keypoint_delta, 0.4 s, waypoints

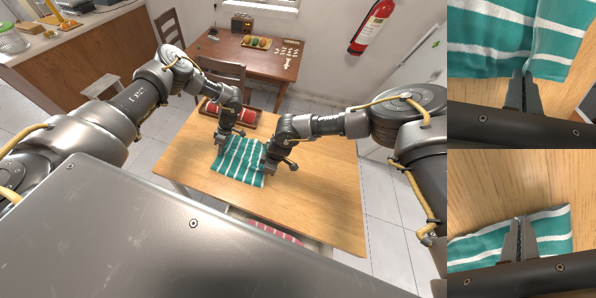R 198 652 287, -3 100 -6, -36 -7 -93, 2. L -15 649 396, -16 93 -32, -34 -36 -87, 2. Base. Camera 1522, 0 84 54, 100 0 0

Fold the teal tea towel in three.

R500504500500499499503501507 L502506504500500500497498492 B500500500
